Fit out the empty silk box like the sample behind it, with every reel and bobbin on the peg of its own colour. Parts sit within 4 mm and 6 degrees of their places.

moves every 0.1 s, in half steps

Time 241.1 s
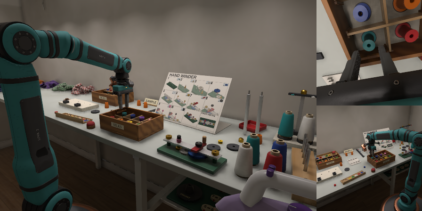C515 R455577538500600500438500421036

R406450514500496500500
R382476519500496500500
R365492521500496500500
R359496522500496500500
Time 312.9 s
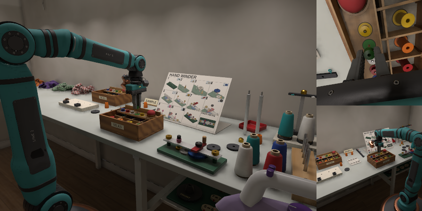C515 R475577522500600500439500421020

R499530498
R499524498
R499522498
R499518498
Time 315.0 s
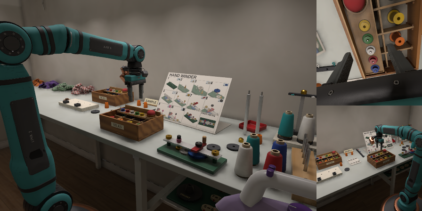C515 R474561521500600500439500421073

R476368470500500500538
R464400455
R455438442
R453480438
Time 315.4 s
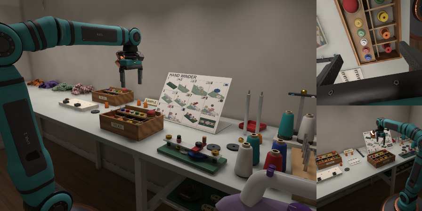C515 R469544515500600500439500421110

R461506448
R474514466
hold
hold
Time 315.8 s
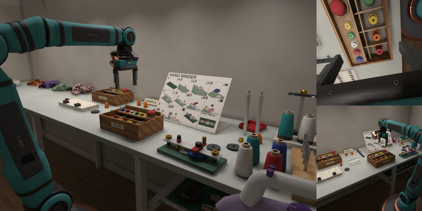C515 R464545508500600500439500421110

hold
hold
hold
hold
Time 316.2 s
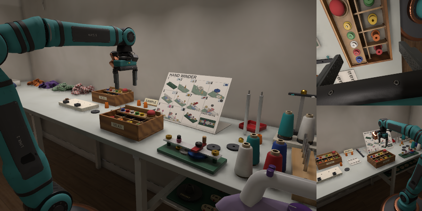C515 R464545508500600500439500421110

hold
hold
hold
hold
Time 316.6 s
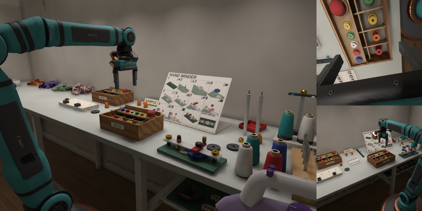C515 R464545508500600500439500421110

done
